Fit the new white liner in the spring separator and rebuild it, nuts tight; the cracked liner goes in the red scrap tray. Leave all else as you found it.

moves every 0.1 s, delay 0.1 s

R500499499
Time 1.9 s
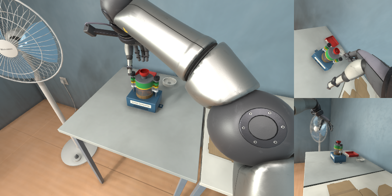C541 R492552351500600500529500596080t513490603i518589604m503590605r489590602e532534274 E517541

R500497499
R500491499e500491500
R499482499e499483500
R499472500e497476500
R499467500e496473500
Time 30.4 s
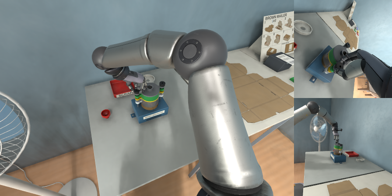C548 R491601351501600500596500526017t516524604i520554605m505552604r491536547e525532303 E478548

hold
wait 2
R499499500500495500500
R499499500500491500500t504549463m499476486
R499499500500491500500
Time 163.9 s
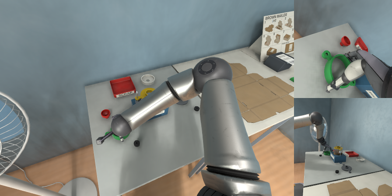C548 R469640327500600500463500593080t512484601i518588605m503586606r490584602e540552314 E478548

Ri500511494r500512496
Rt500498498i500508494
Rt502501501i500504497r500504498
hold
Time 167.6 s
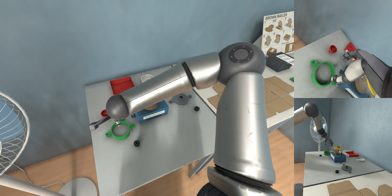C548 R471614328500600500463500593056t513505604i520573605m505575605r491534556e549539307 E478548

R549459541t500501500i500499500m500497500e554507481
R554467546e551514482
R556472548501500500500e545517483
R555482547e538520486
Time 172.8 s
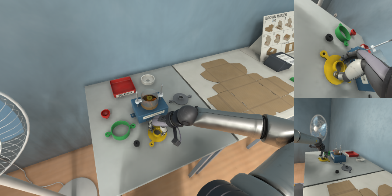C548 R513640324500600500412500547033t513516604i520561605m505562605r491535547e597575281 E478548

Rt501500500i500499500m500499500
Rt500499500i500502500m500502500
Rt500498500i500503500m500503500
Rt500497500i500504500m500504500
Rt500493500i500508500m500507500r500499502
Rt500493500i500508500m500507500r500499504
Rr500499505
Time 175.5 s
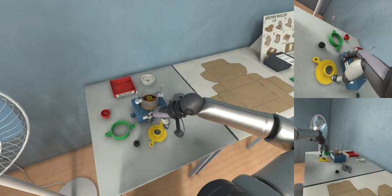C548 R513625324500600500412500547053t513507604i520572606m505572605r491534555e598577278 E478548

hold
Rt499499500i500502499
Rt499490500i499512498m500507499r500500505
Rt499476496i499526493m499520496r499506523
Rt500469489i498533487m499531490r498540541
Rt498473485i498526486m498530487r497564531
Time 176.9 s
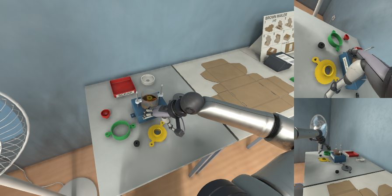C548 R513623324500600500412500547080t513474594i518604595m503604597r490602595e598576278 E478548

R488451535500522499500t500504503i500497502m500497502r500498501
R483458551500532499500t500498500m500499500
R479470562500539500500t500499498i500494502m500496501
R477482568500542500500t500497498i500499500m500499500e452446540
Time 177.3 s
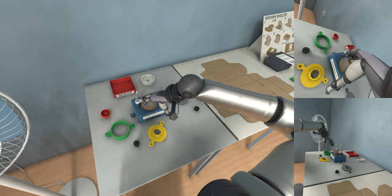C548 R510609334501600500423501563080t513481599i518597600m503597601r490597598e594565285 E478548

R479500561501538501500t500503501m500501500
R483521547501529500500t500508503i500498501m500499500
R489535529501518500500t500501500i500501500m500501500
R495537514501509500500t500502501m500499501
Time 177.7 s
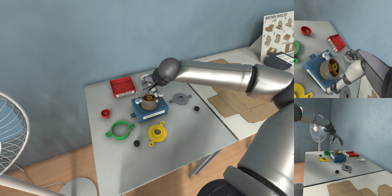C548 R504606353501600499455501590080t513483599i518595600m503596601r490597598e580551297 E478548

R498528505t500509503i500497501m500497501
R500516500t500501501i499500500m500499500
Rt500497499i500501500m500502500
Ri500503499
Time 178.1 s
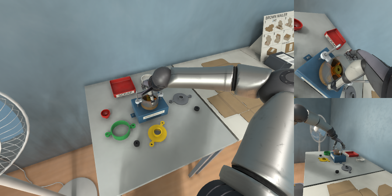C548 R503616357501600500463501593080t512489602i518593601m503594602r490597598e575551301 E478548

hold
hold
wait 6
Rt500505503i500496503m500493503r500497502
hold
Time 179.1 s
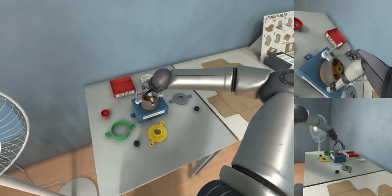C548 R503617357500600500463500593080t512483600i518596600m503597602r490597598e575551301 E478548

Rt500506503i500493504m500494503r500497502
Rt500507502i500492503m500495501r500496502
R499499499t500502501i500493503m500495501r500496502
Ri500499500m500495500r500496502
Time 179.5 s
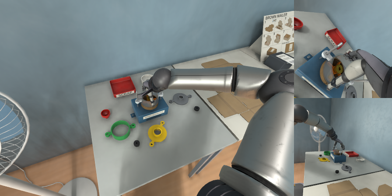C548 R503617357500600500463500593080t512489603i518590604m503589605r490592601e575551301 E478548

Rm500495500r500497501
Rm500495500r500494501
Ri500499500m500499500r500494500
Rt500511503i500495501m500498500r500494500
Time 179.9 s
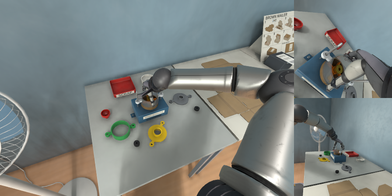C548 R503617357500600500463500593080t512486602i517589604m503584605r490587602e575551300 E478548

Rt501520505i500491503m500496501
Rt501526505i500487504m500493501
R500494499
R500484500t500523504m500492500r500496501
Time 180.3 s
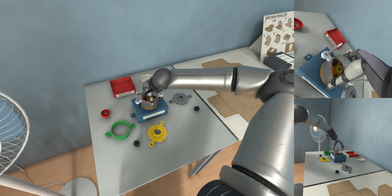C548 R503617357500600500463500593080t513489603i518587605m503585606r490583602e575551301 E478548

R499473500
R499465499
R499462499500500500500
R500460499
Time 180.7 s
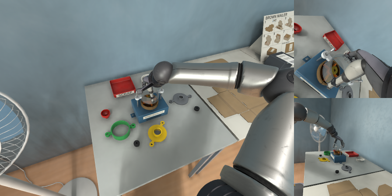C548 R503609357500600500463500593080t513490603i518587605m503585605r490582602e576549299 E478548

R501459499e504492493
R505457497e506494492
R519463493e518503486
R539473485e534517476
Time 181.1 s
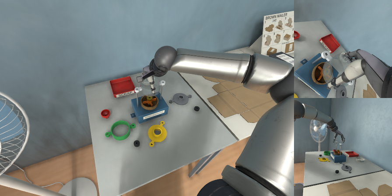C548 R504596356500600500463500593080t513490603i518587605m503585605r490582602e577546297 E478548

R557487478e548538467
R568499474
R570509473
R569517474
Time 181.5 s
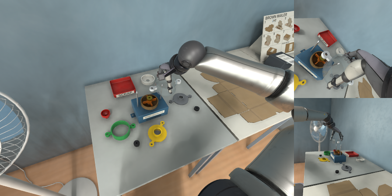C548 R521592350500600500463500593080t513490603i518587605m503585605r490582602e590556288 E478548

R560528477t499522503m501492500r500497500e526579457
R545542482
R529554488500501499500
R515560494
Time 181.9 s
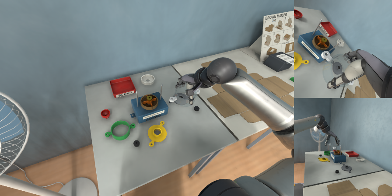C548 R540601344500600500462500593080t512491603i518587605m504584605r490582602e600580275 E478548

R506563497
R501564499
R500561499e500514487
R500554499
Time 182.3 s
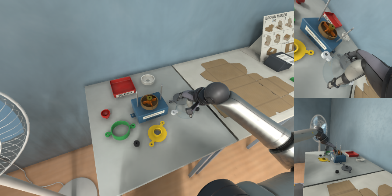C548 R542622343500600500463500593080t512491603i518587605m504585605r490582602e601590267 E478548

R500542499t499520504i499489503r500496501
R499530499
R499518499
hold
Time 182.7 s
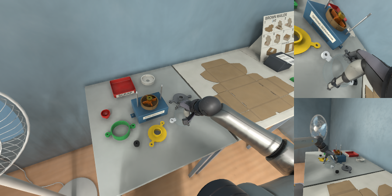C548 R543635343500600500463500593080t512488603i518587605m504584605r490582603e601593265 E478548

R499503500r500498500
hold
hold
hold
Rt501511503i499495501m500496500r500499500
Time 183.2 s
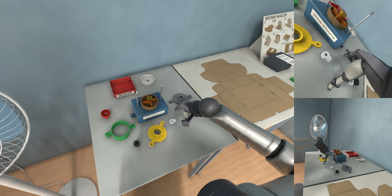C548 R543637343500600500463500593080t511488603i518587605m504584605r490582602e601592265 E478548

Rt501500500i500499500m500499500r500500501
Rt500499499i500501500m500502500r500502500
Rt500498499i500503499m500504500r500503500
Rt500498498i500505498m500505500r500505500
Rt500494496i500508495m500511496r500512497
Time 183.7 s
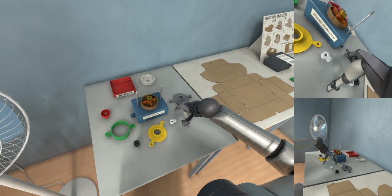C548 R543637343500600500463500593080t511485601i518588605m504586605r490584603e601593265 E478548

Rt501496497i500507496r500512496
Rt501499500i500505497
Rt502501501i500504498
Rt501502501i500503498r500501499
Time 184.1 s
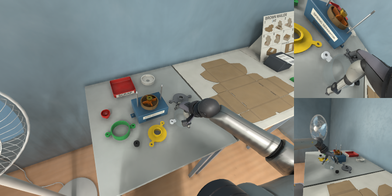C548 R543637343500600500463500593080t512481598i517593603m504596602r490596599e601593265 E478548

Rt500501500i500503498
Ri500503498
R499494500i500503498
R499486500i500503498
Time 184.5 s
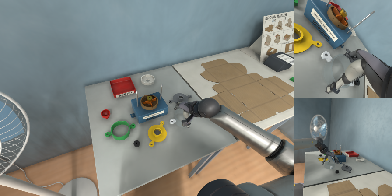C548 R542637343500600500463500593080t513483599i517593603m504597601r489597598e601593265 E478548

R499478500i500503498
R500475500i500503498
R500478499i501503497
hold
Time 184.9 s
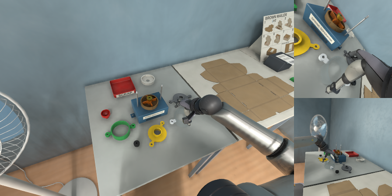C548 R543632343500600500463500593080t513482599i517593603m504597601r489597598e601592265 E478548

R499493499
Ri500502499
hold
hold
